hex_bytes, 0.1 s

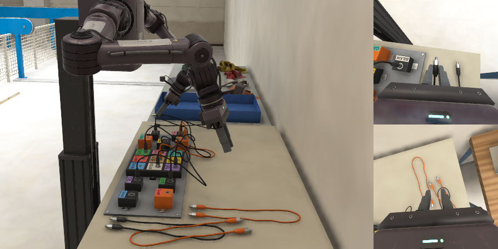R 122 418 1120, 36 93 -9, -23 0 -97, 25. L -122 585 1992, -59 80 -11, -4 11 99, 14. Base. Camera 670, 1 31 95, 100 -2 0

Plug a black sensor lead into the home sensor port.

800800800800800800C4B8127587A789A74997BFFF800800800
